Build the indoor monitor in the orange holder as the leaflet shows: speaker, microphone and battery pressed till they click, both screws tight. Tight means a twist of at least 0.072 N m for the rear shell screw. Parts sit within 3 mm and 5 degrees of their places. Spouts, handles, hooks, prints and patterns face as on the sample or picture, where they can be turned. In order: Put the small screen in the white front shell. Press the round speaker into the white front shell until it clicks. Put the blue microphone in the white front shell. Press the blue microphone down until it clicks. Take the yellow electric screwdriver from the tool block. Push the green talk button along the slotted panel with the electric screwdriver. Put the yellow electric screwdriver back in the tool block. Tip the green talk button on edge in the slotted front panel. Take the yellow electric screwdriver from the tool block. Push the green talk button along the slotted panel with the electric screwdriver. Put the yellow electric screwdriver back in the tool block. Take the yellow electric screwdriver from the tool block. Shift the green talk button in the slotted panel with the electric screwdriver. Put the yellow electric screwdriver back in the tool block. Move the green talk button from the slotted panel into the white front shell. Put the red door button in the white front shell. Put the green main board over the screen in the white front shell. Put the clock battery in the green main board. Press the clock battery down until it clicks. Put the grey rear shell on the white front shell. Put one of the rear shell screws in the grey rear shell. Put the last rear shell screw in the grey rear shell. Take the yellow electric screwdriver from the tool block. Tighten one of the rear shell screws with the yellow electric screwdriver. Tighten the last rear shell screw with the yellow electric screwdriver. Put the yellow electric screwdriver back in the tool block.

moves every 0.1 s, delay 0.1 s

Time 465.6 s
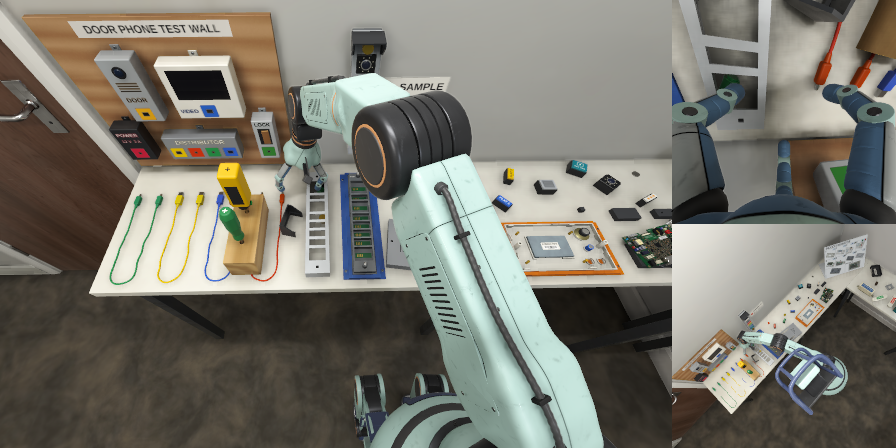C558 R474660384481598504408481534096t500443647i548528647m452528647e518559311

R498498500500499500500
R499498495500491500500
R500498490500483500500
R501498488500479500500
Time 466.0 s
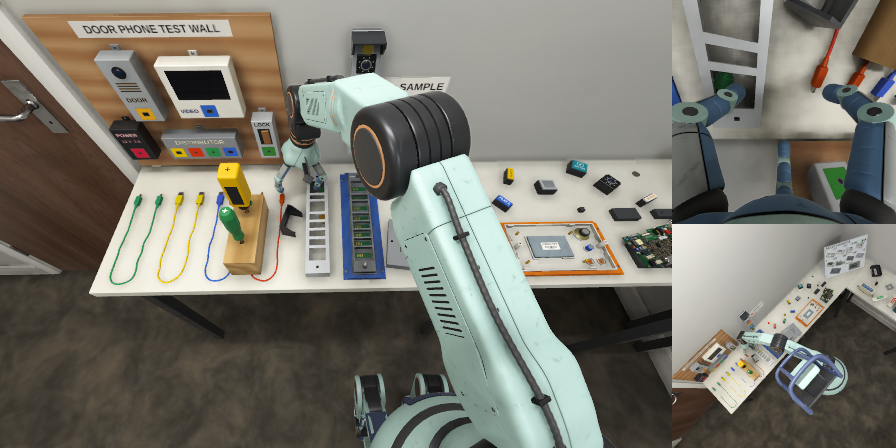C558 R473659382481598502404481522096t500444647i548528647m452528647e518558311

R501499489500479500500
R500500493500487500500
R500500498500496500500
hold
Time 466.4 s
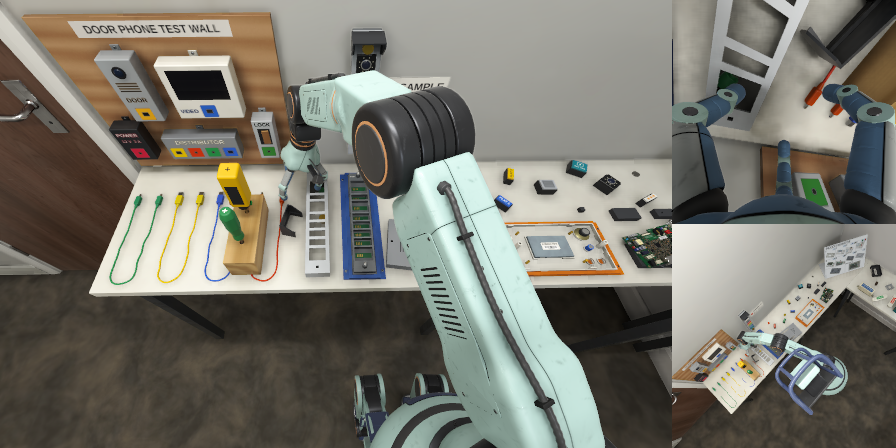C558 R473659379481598498402481502096t500444647i548528647m452528647e519556310

hold
hold
R503500501500504500500
R506500501500508500500
R506501502500509500500
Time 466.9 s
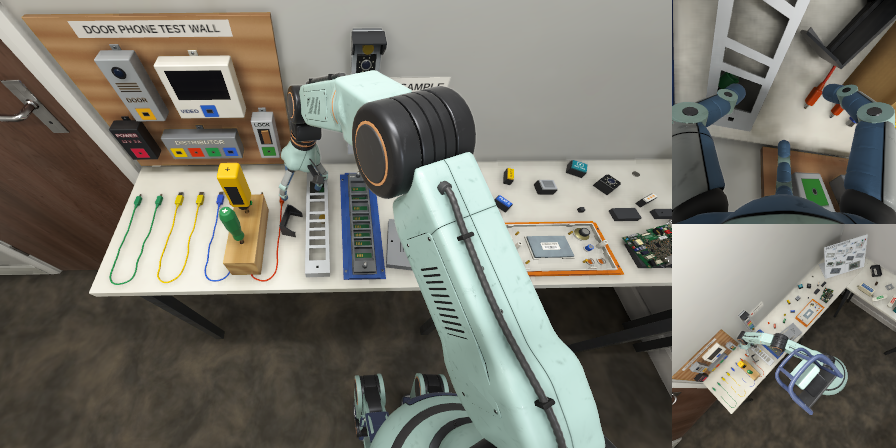C558 R474659379481598499402481506096t500444647i548528647m452528647e519556310

R505502503500509500500
R503502502
R501502501
hold
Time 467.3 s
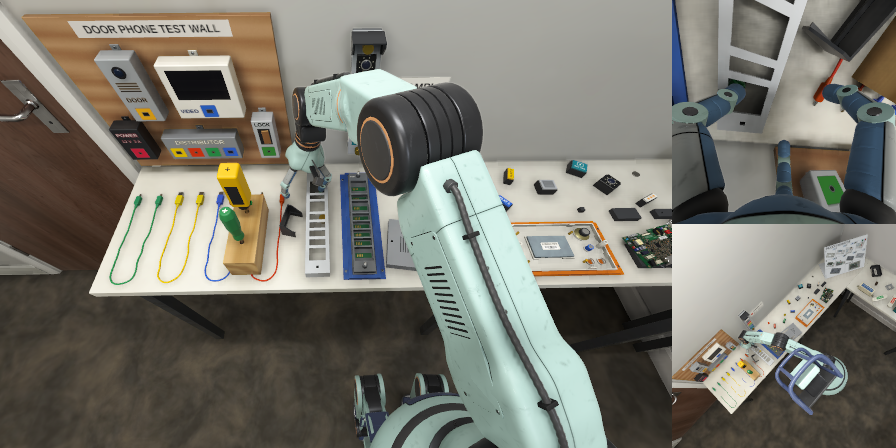C558 R476659380481598501403481516095t500444647i548528647m452528647e520555310

hold
R499501500
hold
R498501501
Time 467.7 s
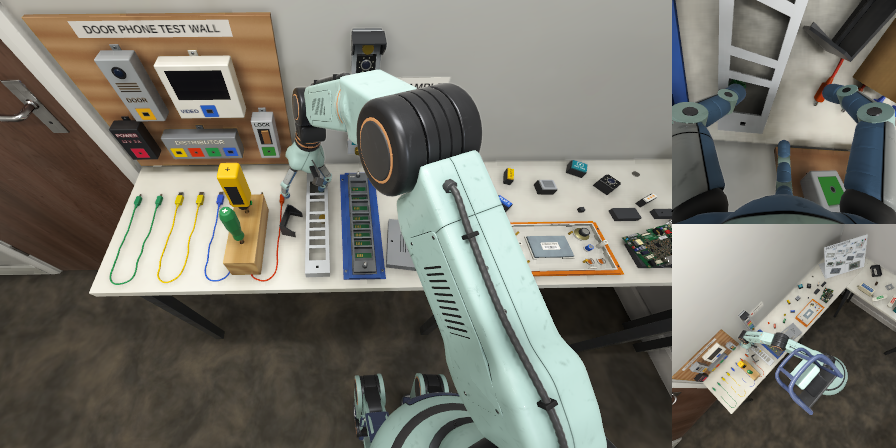C558 R476660380481598501403481515095t500444647i548528647m452528647e520556311

R498501501
R498501501
Rt500499500
hold
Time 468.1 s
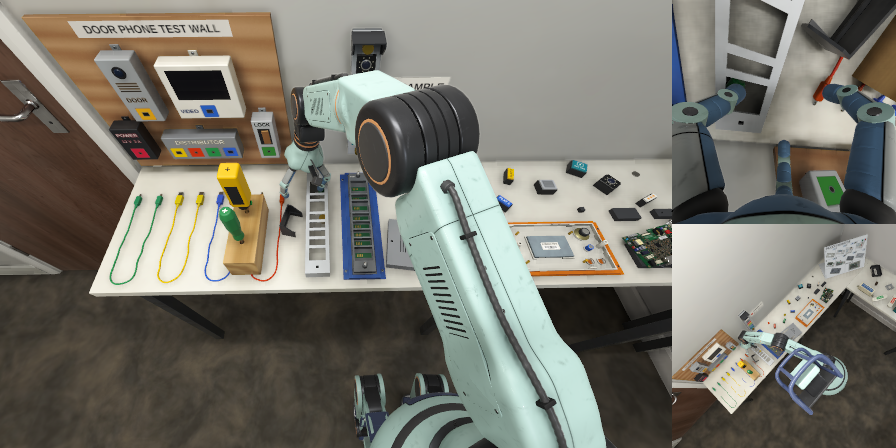C558 R475659380481598501403481516095t500444647i548528647m452528647e519556311

R500500500
R500499500
Rt500500499
R502500499
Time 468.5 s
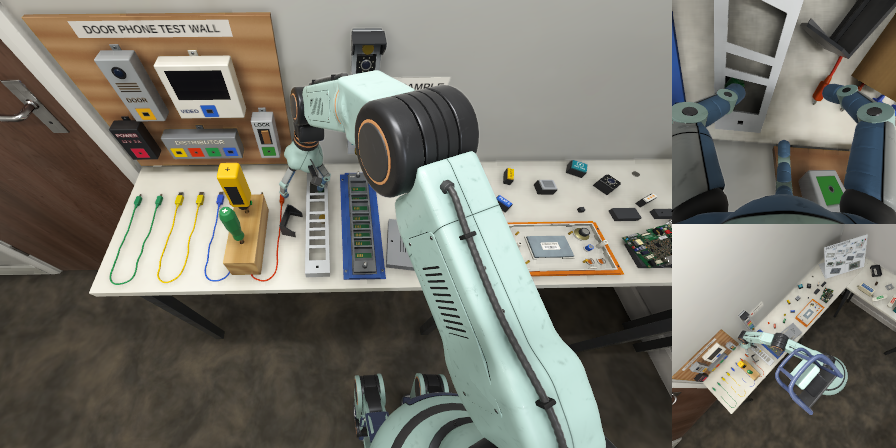C558 R475659380481598501403481515096t500444647i548528647m452528647e519556311

R503500499t500501500
R502501499t500500501
hold
R500501500
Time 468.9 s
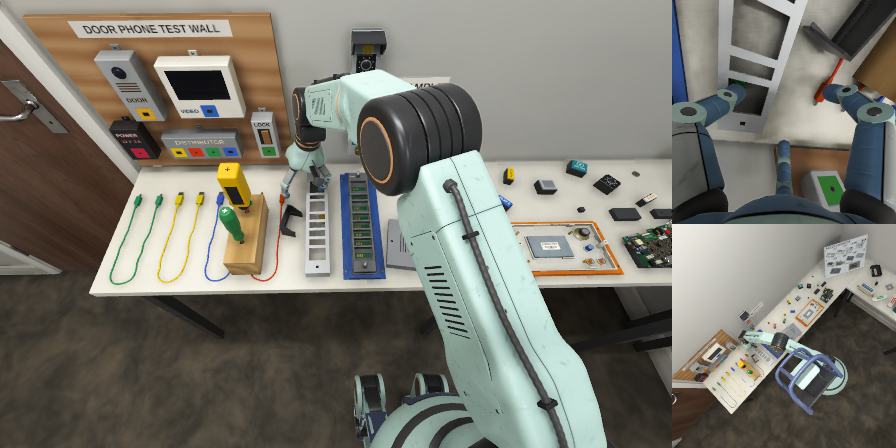C558 R476660380481598501403481515095t500444647i548528647m452528647e520555310

R500502500
R499502500
R498502501t500499500
R497502502
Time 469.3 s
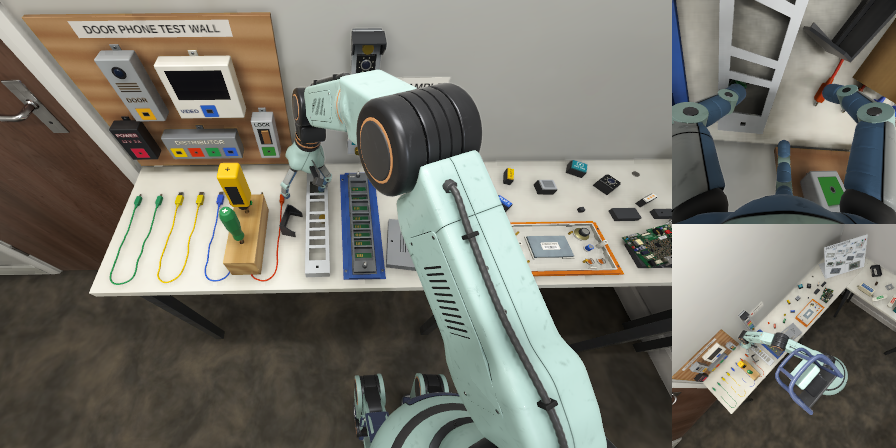C558 R476660380481598501403481515095t500444647i548528647m452528647e520556311

R497501502
R498501501
R498501501
hold
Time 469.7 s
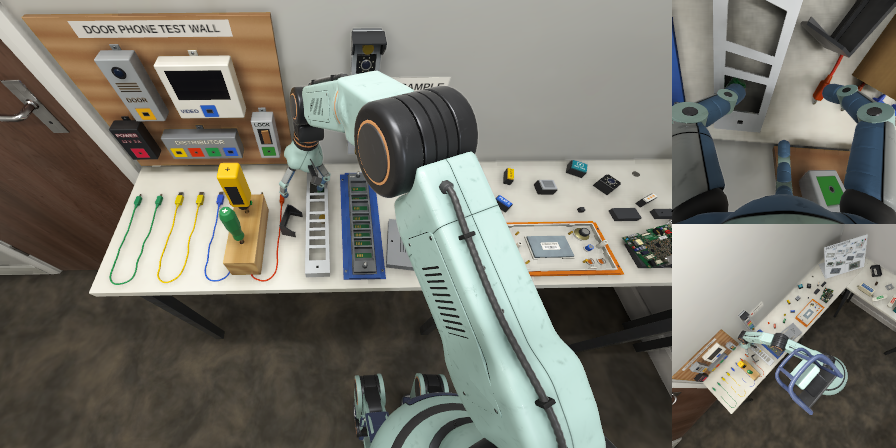C558 R475660381481598501403481516096t500444647i548528647m452528647e519556311

Rt500500499
R499500500
hold
R500498500
R501498500t500500501
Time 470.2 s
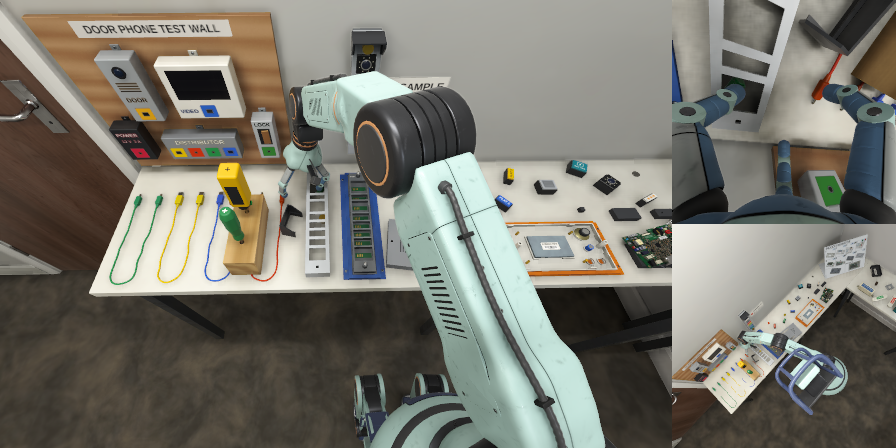C558 R475660381481598501403481515096t500444646i548528647m452528647e519557311

R503498499
R504499498
R503500498
hold
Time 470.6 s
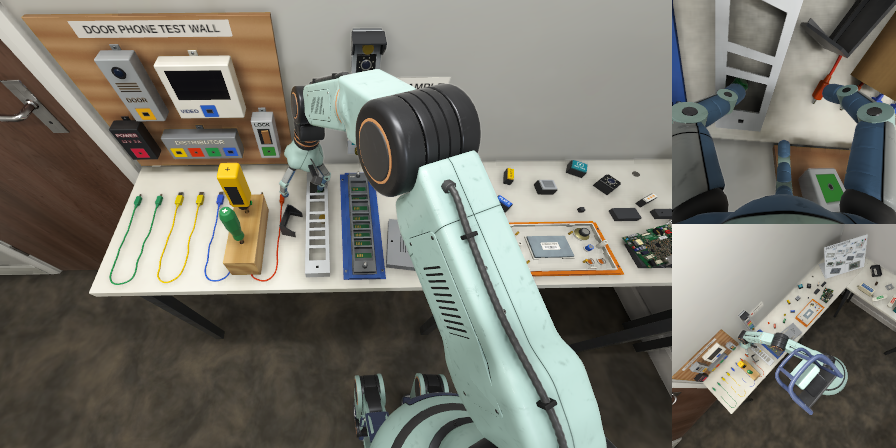C558 R476659380481598501403481515096t500444647i548528647m452528647e520555310

hold
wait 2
R500501500500499500500
R500502499500497500500
R500503499500495500500
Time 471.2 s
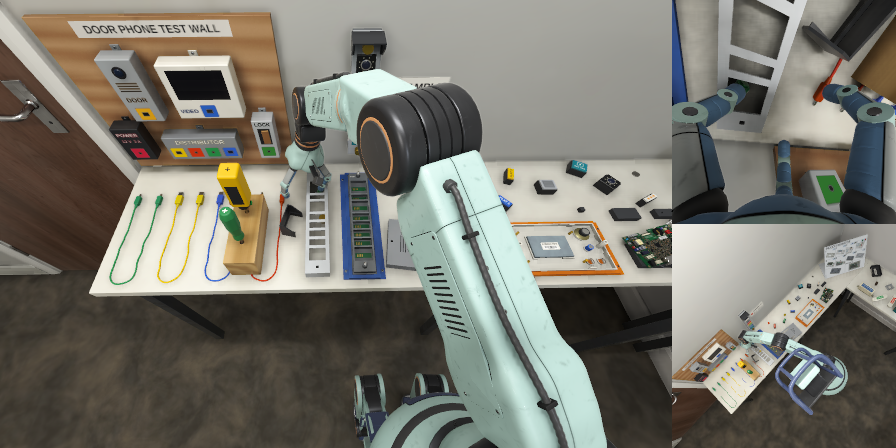C558 R476659380481598500403481514096t500444647i548528647m452528647e520555310

R500502498500495500500
R500502499
hold
R498501500500499500500
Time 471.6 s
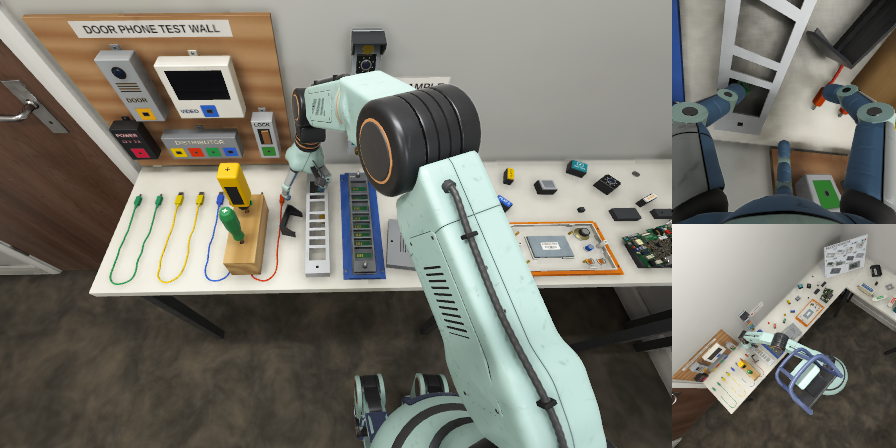C558 R476660379481598499402481509096t500444647i548528647m452528647e520556311

R497501500500498500500
R497501500500497500500
R497500500500497500500
R497500500500497500500
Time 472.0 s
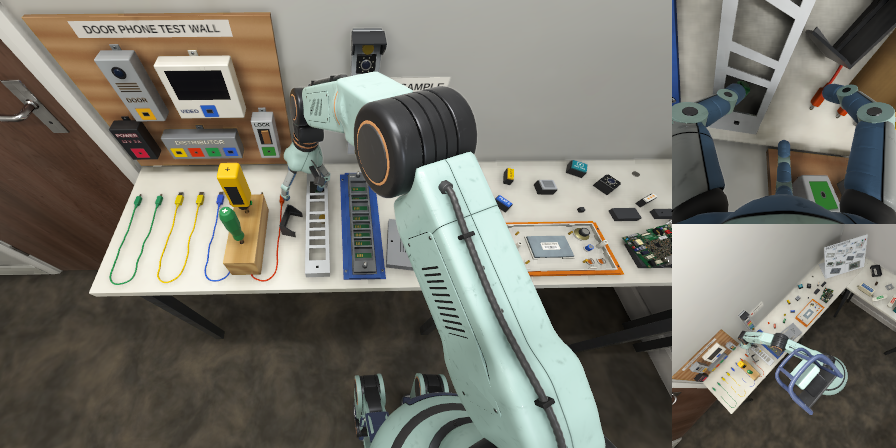C558 R475660379481598499402481505096t500444647i548528647m452528647e519557311

R497500500500496500500
R497500500500496501500t500500499
R497500499500496501500
R498500499500497500500
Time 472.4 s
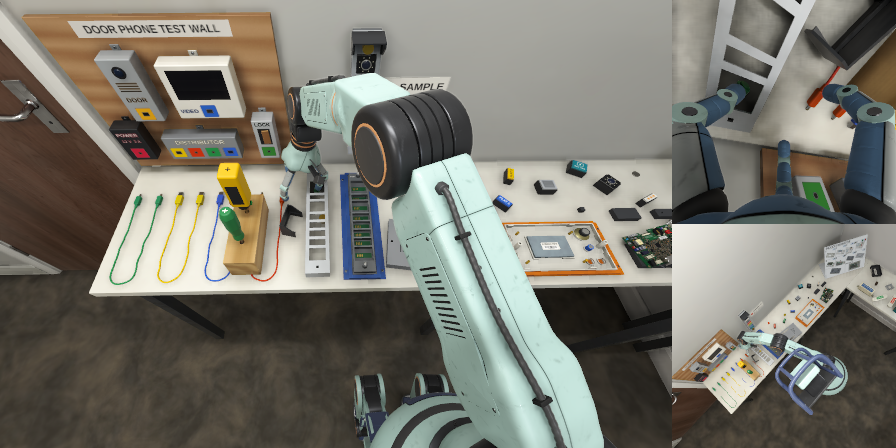C558 R473660379481598498402481500095t500444646i548528647m452528647e518558311

R498500500500497500500
Rt500500501
R500499500
hold
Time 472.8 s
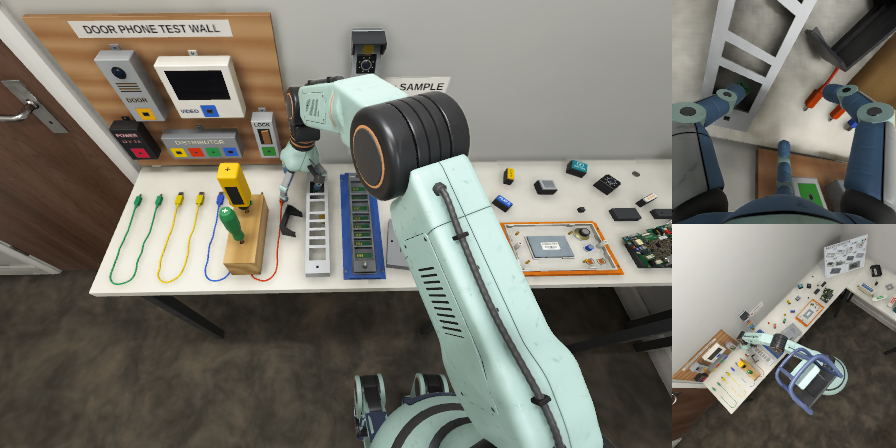C558 R473660379481598497402481497096t500444646i548528647m452528647e518558311

R500500500
hold
hold
hold
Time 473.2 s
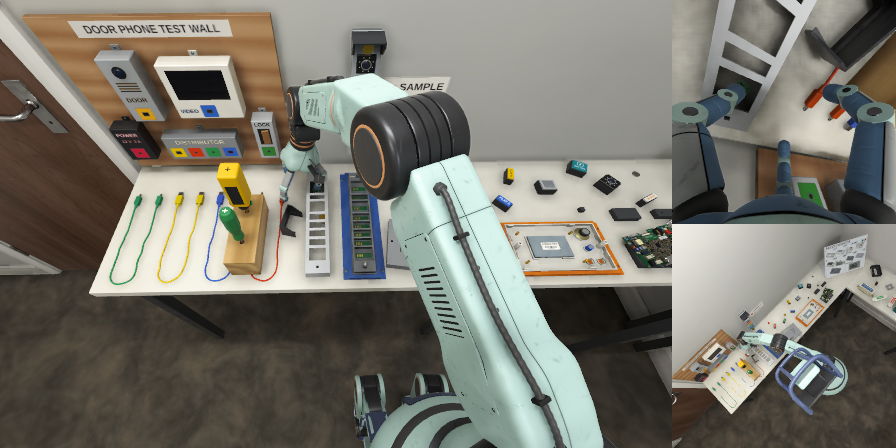C558 R473660379481598497402481497095t500444647i548528647m452528647e518558311

R500499499500499500500
R500498499500498500500
R498498501500498500500
R497499502500498500500
R496500503500498500500
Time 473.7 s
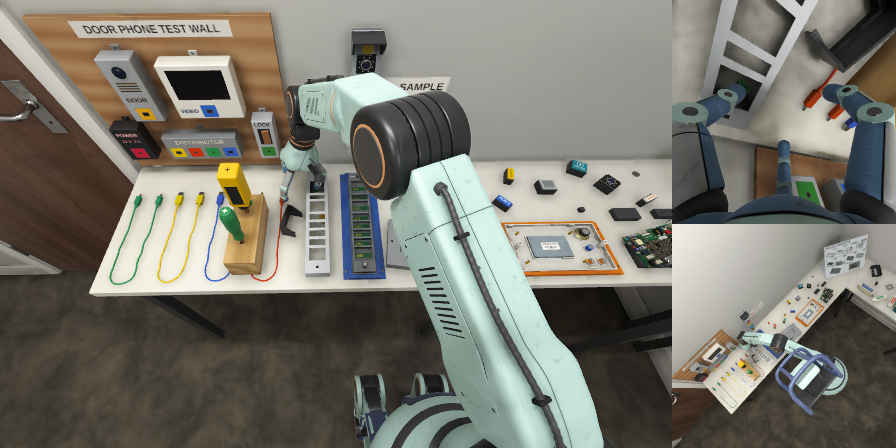C558 R473659379481598497402481495096t500444647i548528647m452528647e518558311

R497501502500498500500
hold
R500502500500499500500
hold
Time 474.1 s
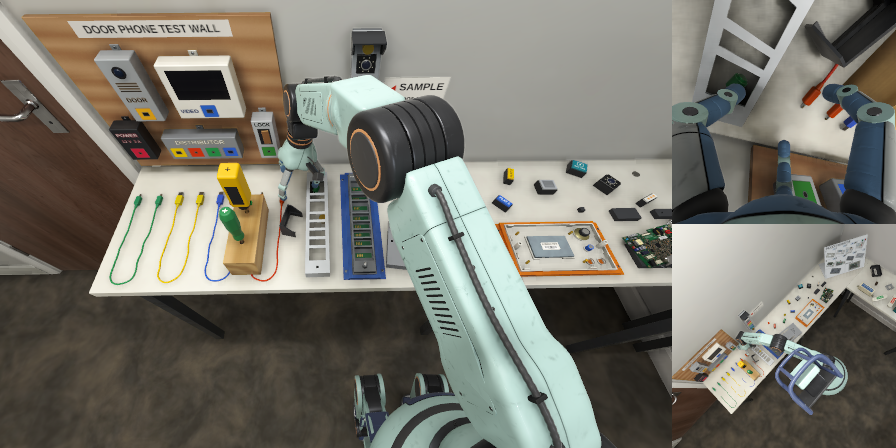C558 R471659380481598496402481492096t500444647i548528647m452528647e517560312

R500501500500501500500
R500501501500504500500
R500501503500507500500
R500501504499511500500
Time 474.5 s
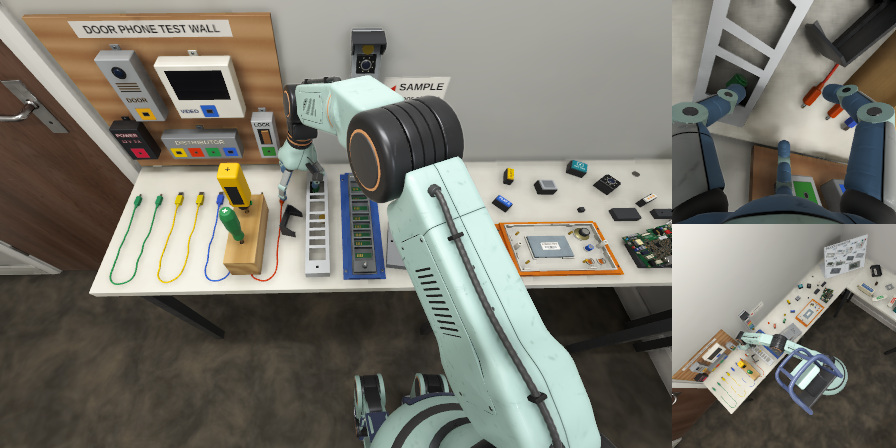C558 R471660380481598497402481494095t500444647i548528647m452528647e517560312

R501501505500514500500
R502501506500515501500
R502501506500516501500t500499499
R502501506500517500500
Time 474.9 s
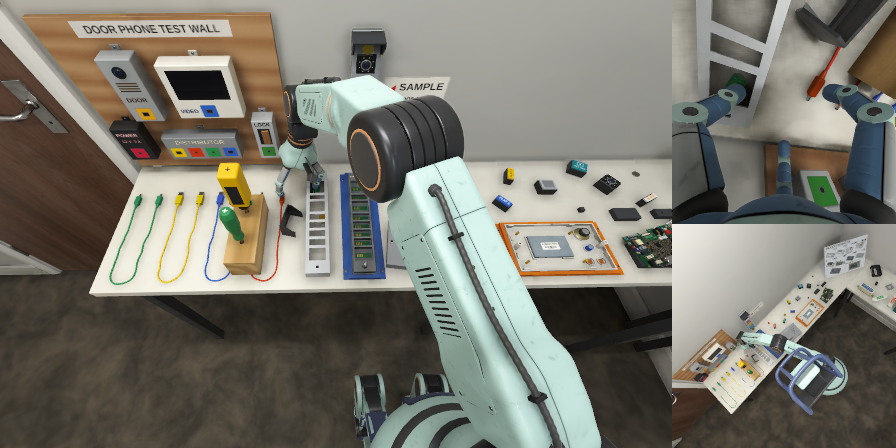C558 R472660383481598500403481516095t500444647i548528647m452528647e518560312

R502500506500517500500
R502499505500516501500
R503499505500515501500t500500501
R503500505500514500500
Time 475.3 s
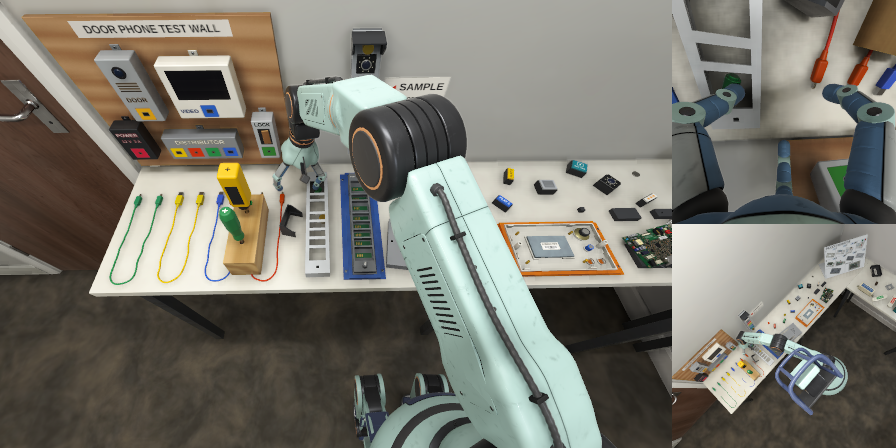C558 R473660385481598504409481537096t500443646i548528647m452528647e518559312

R503500503500511500500
R502500502500508500500
R501500502500505500500
R500500501
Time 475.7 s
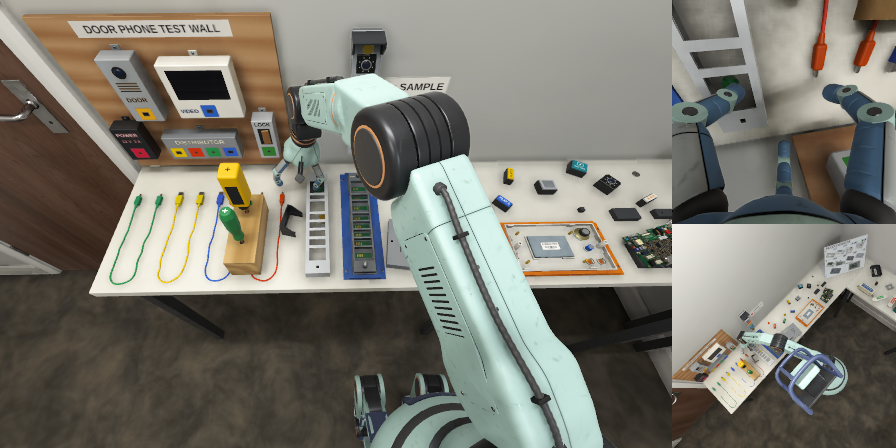C558 R474660387482598508417481553096t500443647i548528647m452528647e518559311

hold
hold
R500495500
R500491500
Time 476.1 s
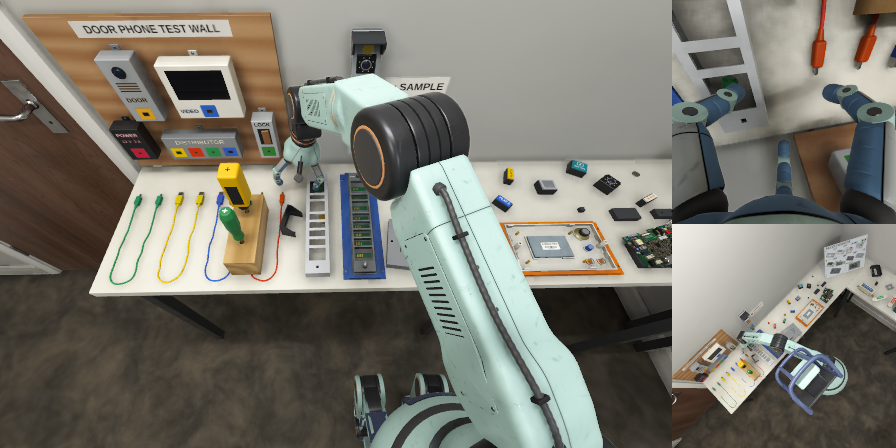C558 R474659387482598508418481554096t500443647i548528647m452528647e518558311

R502490499500500499500
R504492497500499498500t500505500i496497500m504498500
R505496497500498498500
R505499497499497498500i496497500m504498500
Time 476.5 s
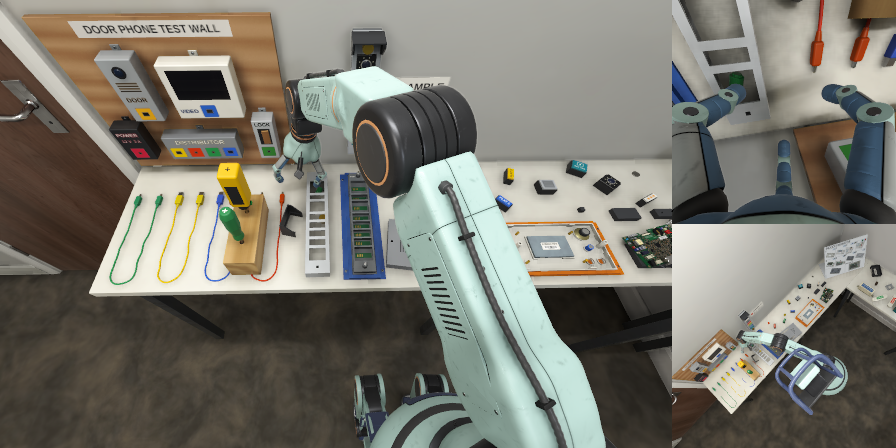C558 R476656386484598508417482552090t500447647i546526647m454527647e519556310

R506501497499497498500t500503500i496498500m504497500
R506501497499498497500i496498500m504497500
R505501497499498497500t500504500i496498500m504497500
R505501497500497498500t500504500i496498500m504498500
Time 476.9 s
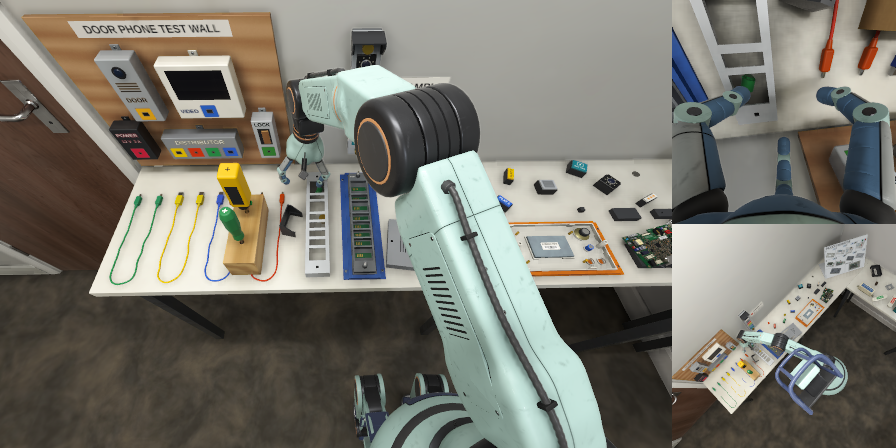C558 R478656384488599506414486549081t500450647i542524647m459524647e519555310

R505501497499497498500t500505500i496498500m504498500
R505500497499498498500t500505500i496498500m504498500
R505501497499498498500t500505500i496497500m504498500
R506501497499498497500t500505500i496497500m505498500
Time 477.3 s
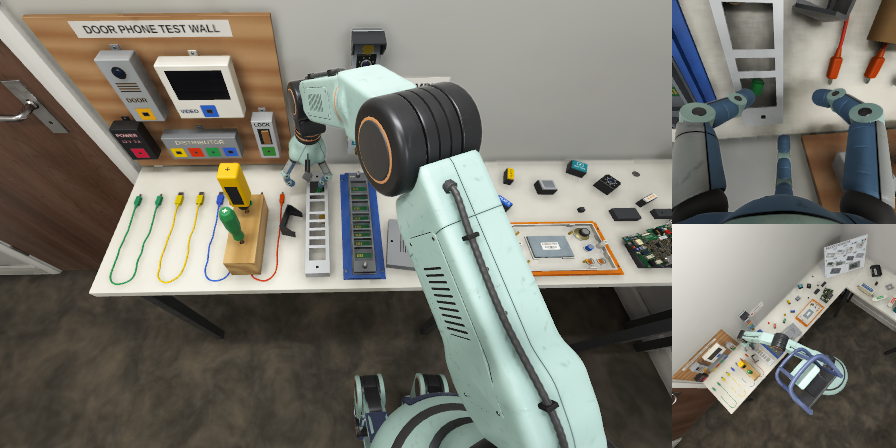C558 R480656383490599504412489546070t500457647i537521647m463521647e520555310

R506501497499497497500t500505500i495497500m505497500
R505501497500497498500t500506500i495498500m505497500
R505501497499498498500t500506500i495498500m505497500
R505501497499498498500t500506500i495497500m505497500
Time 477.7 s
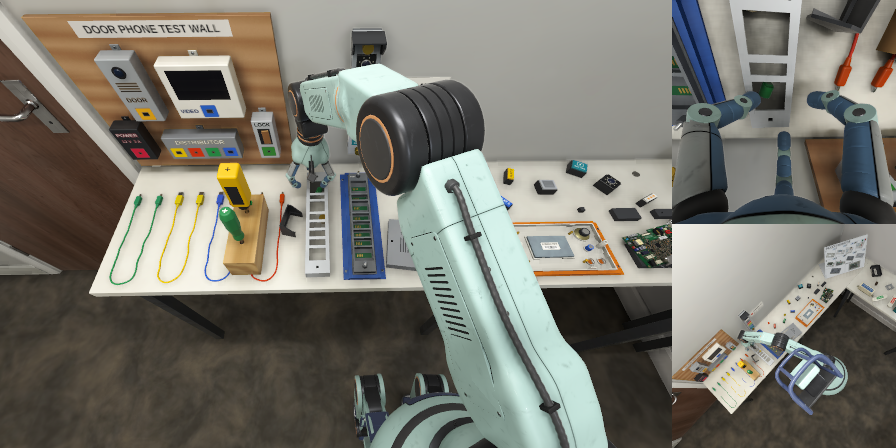C558 R483657382494600503410493543057t500464647i532518647m469518647e520554310

R506501497499497498500t500506500i495497500m505497500
R506501497499497498500t500506500i495497500m505497500
R505501497499498498500t500506500i495497500m505497500
R505501497499498497500t500506500i495497500m505497500
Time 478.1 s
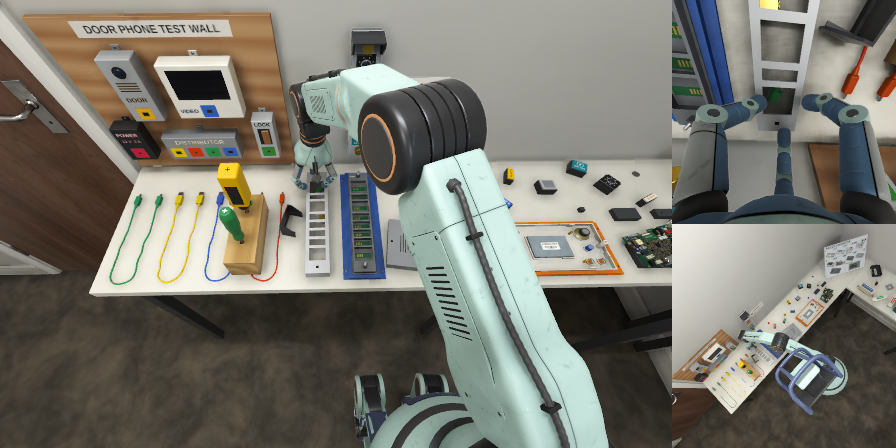C558 R485657380496600501408496539043t500471647i526515647m475515647e520554310

R505501497499498497500t500506500i495497500m505497500
R505501497499498498500t500506500i495497500m505497500
R503503498t500506500i495497500m505497500
R501504499500499499500t500506500i495497500m505497500
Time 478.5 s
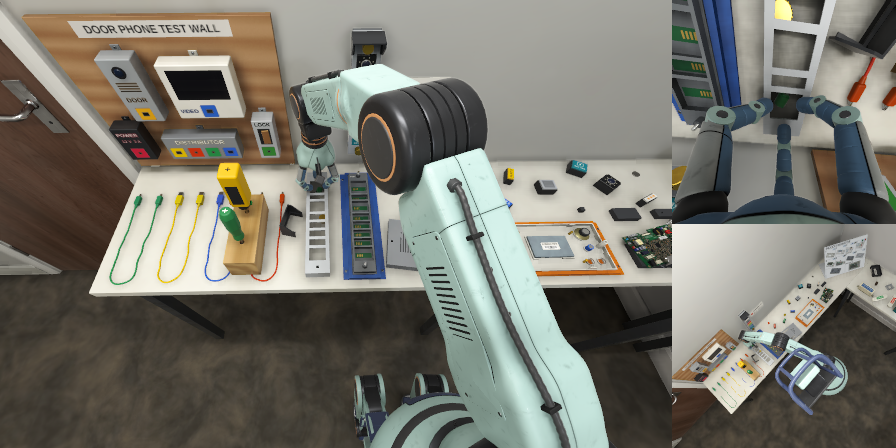C558 R487658379499600500407499537029t500479647i520512647m480511647e520554310

R501505499t500506500i495497500m505497500
R500504500t500506500i495497500m505497500
Rt500506500i495497500m505497500
Rt500506500i495497500m505497500
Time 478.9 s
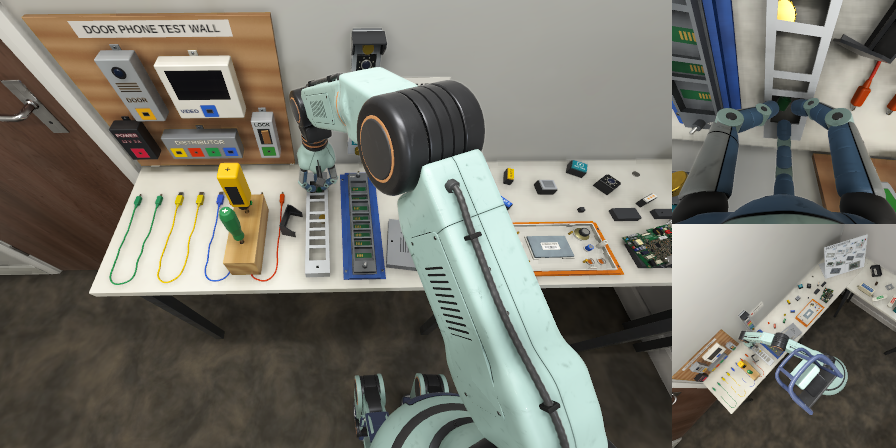C558 R488659379500600500407500536015t500486647i514508647m486508647e520554310

Rt500506500i495497500m505497500
Rt500506499i495497499m505497499
Rt500506499i495497499m505497499
Rt500504500i495497500m505497500
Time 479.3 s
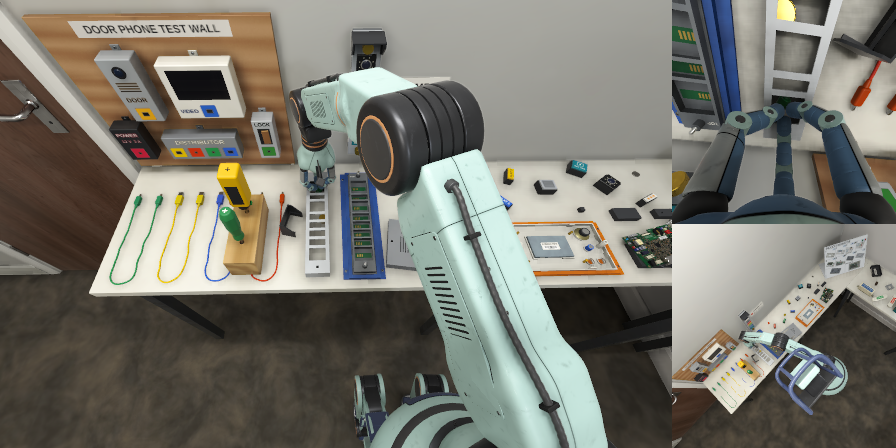C558 R488659379500600500407500536001t500493647i509505647m492505647e520554310

Ri496497500m504497500
Rt500502499i498499499m502498499
Rt500506497i494496496m506496496
hold
Ri494496497m506496497
R500502500m506496497
R499503500
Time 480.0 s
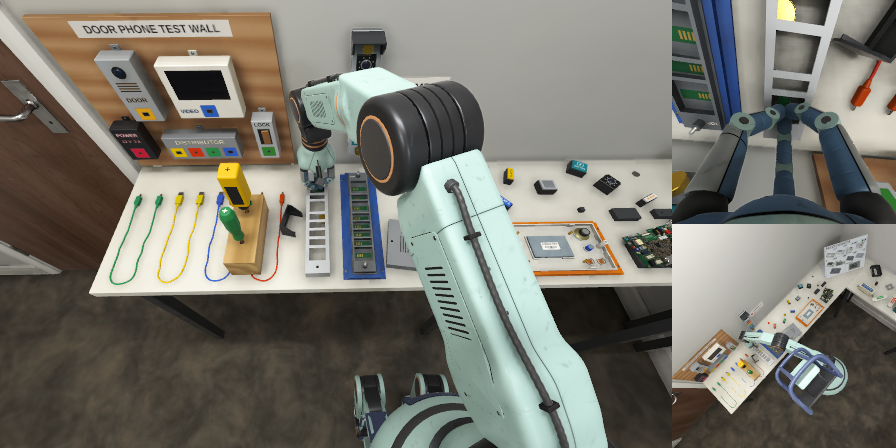C558 R488659379500600500407500536000t500494647i507504647m493504647e520555310

R499504500
R499504500
R499504500i495497497m505497497
R499503500
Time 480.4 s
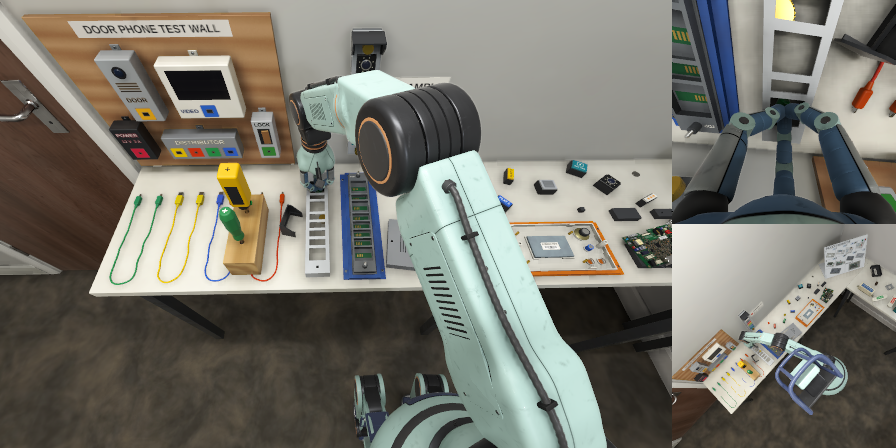C558 R487661379500600500407500536000t500494647i507504647m493504647e519556310

R500503500t500505498
hold
R500502500t500504497
Rt500508495i490494494m510494494
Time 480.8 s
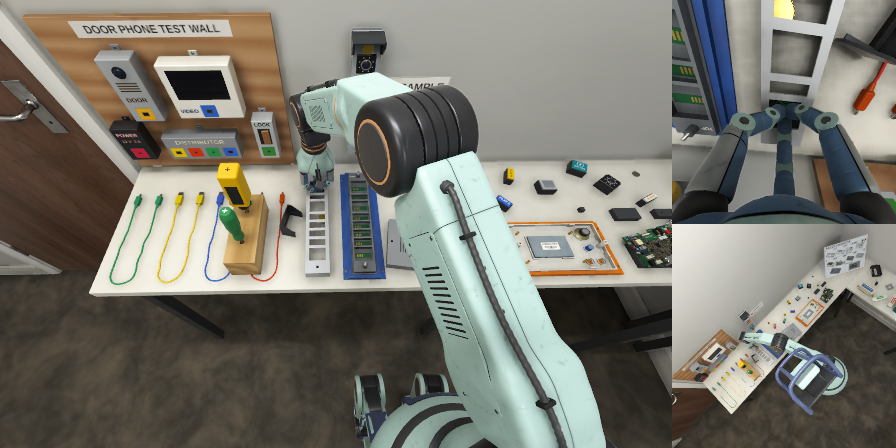C558 R487662379500600500407500536000t500494647i507505647m493505647e519556311

R500502500t500512493i485491490m515491490
R500502500t500513493m515490490
hold
R500502500
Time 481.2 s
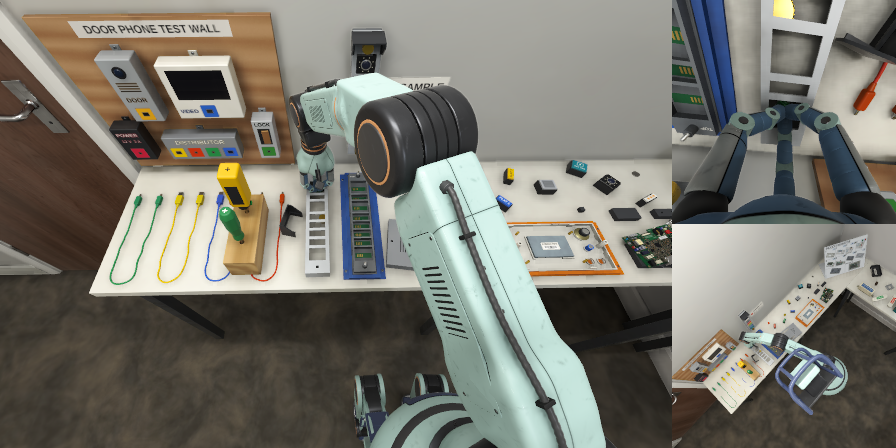C558 R487662379500600500407500536000t500495646i506504647m494505647e519556311

Rt500512494
hold
hold
R500502500500504500500
R500502500500508501500
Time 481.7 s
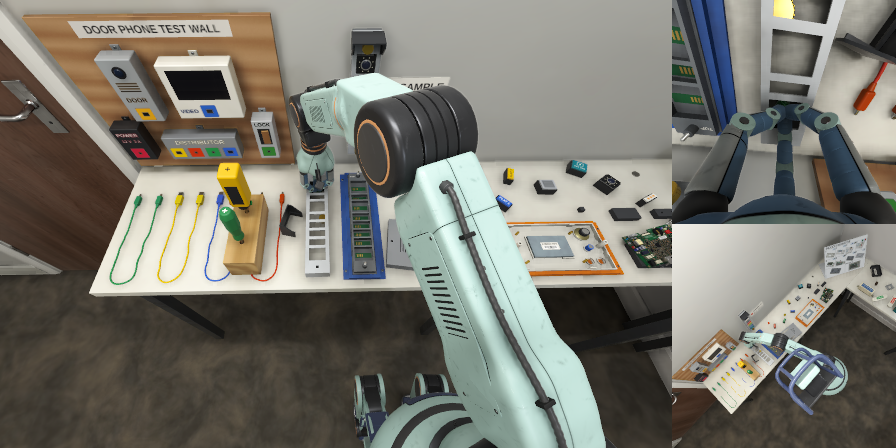C558 R487662379500600500408500539000t500495647i506505647m494505647e519556311

R500502500499512501500
R501502500499515500500
R501502500500516500500
R500502500500516500500
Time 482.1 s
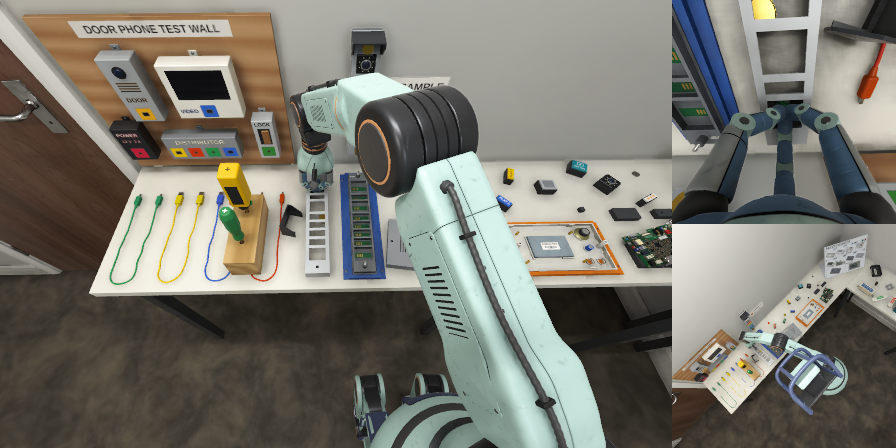C558 R487662379500600500416500554000t500495647i506505647m494505647e519556311

R500502500500517500500
R500502500500516500500
R500502500499510500500
hold
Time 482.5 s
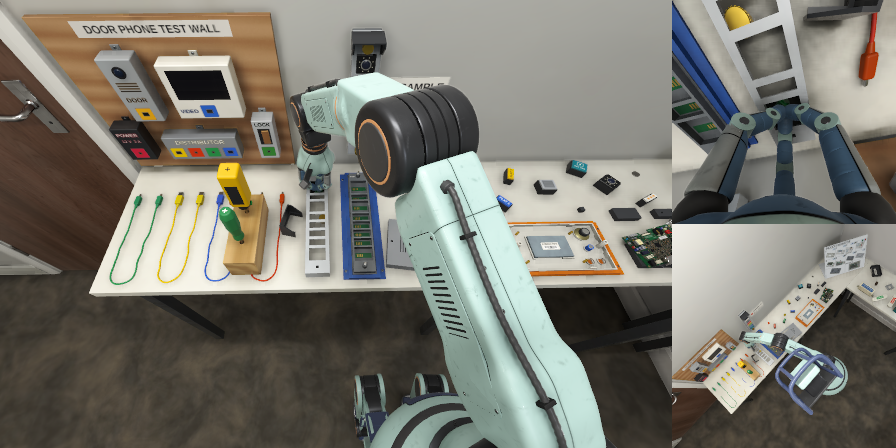C558 R487662379500600500431500572000t500495647i506505647m494505647e519556311

hold
R500502500500506500500
R500502500500512500500
R500502500500515500500
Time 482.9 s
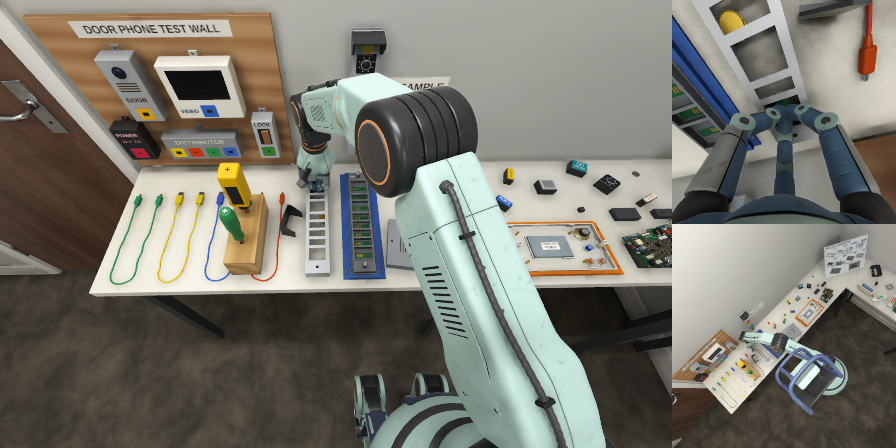C558 R487662379500600500437500578000t500495647i506505647m494505647e519556311

R500502500500517500500
R500502501500517500500
R500502501500517500500
R499502500500518501500
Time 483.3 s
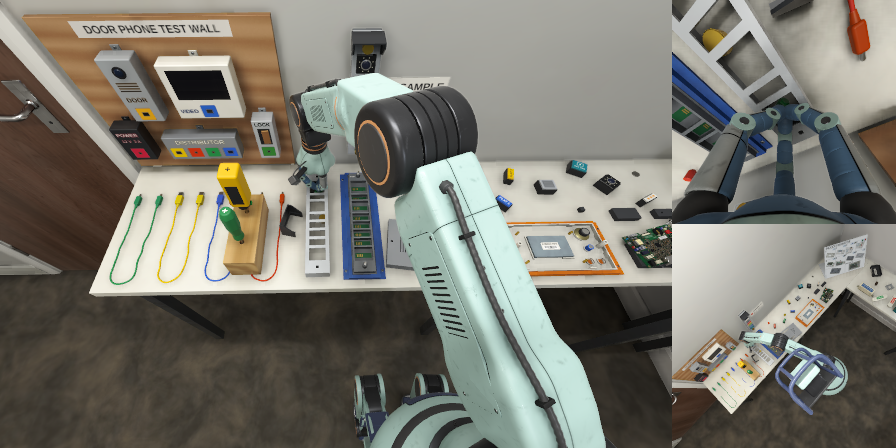C558 R487662380500600500459500591000t500495647i506505647m494505647e519557311

R499502500500518501500
R500502500500518500500
R500502500500517500500
R499502500499515500500
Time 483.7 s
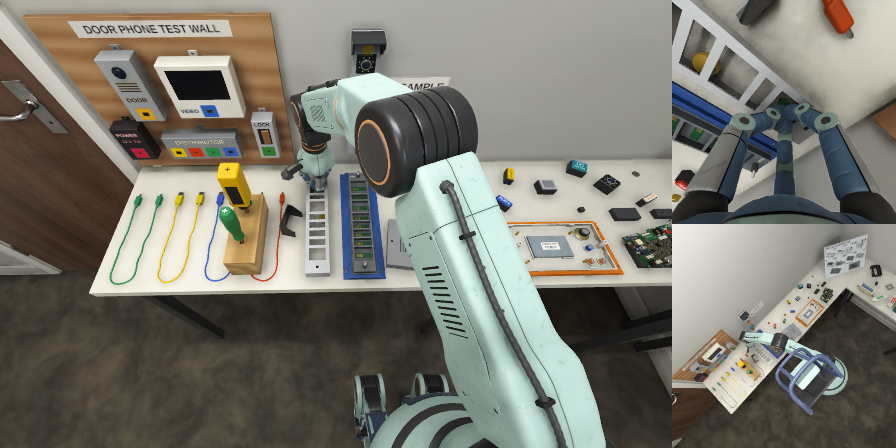C558 R487662380500600501484499599000t500495647i506505647m494505647e519556311

R499502500499513500500
R500502500500509500500
R500502500500506500500
R500501500
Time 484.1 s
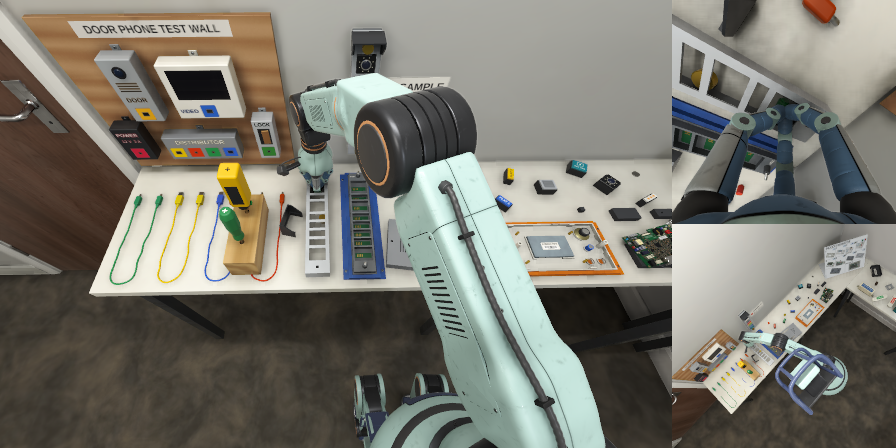C558 R487662380500600500498500600000t500495647i506505647m494505647e519557311

R500500500
R500499500
R500498500
R500496501
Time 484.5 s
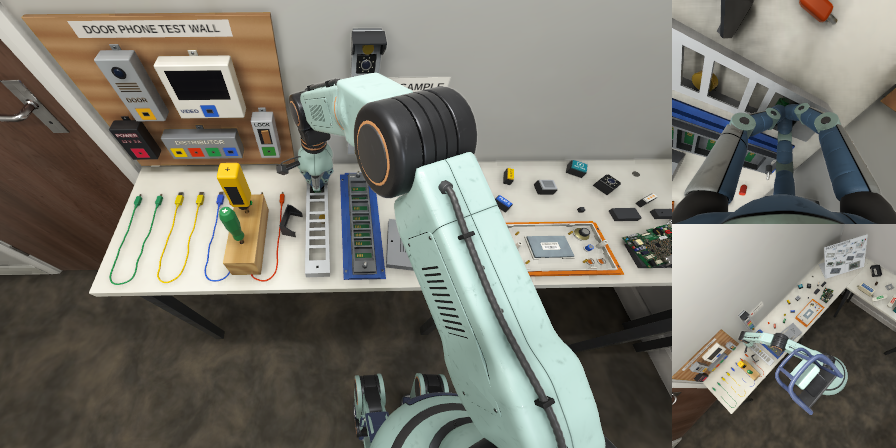C558 R487662380500600500498500600000t500495647i506505647m494505647e519557311

R500494501
R500492502500498500500
R500492502500495500500
R500495502
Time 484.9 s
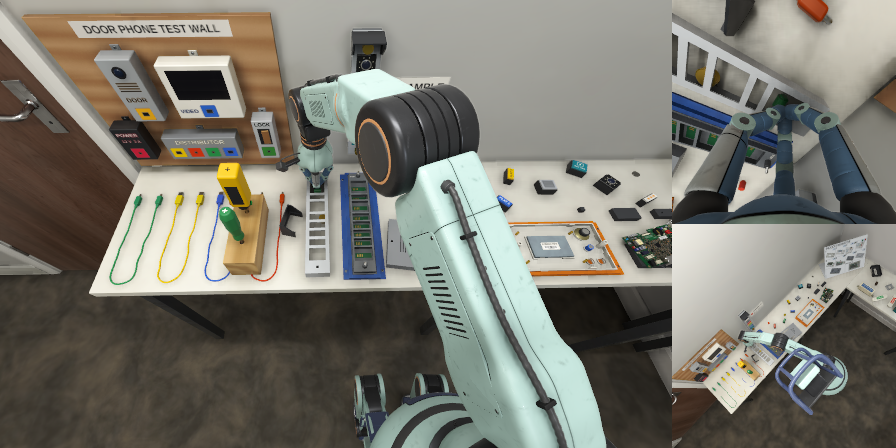C558 R487659380500600500496500600000t500495647i506505647m494505647e519556311

hold
Rt500509495i489492493m511492493
Rt500504498i496497498m504497498
hold
Rt500504498
Ri495497497m505497497
hold
R500499500500499500500
R500495500t500504498
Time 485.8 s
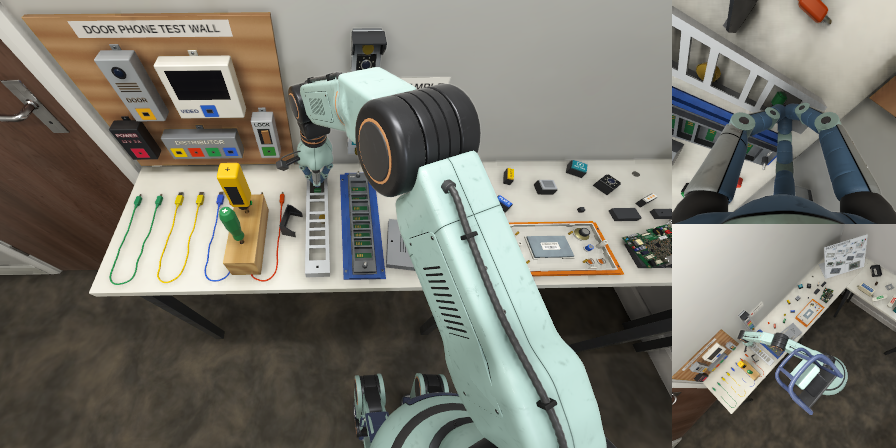C558 R487658381500600500494500600000t500494647i507505647m493505647e520556310

R499491500500497500500
R497488500500492501500
R496488499500487502500t500503497i496498497m504497497
R496491499500483502500t500490501i507504501m493504501
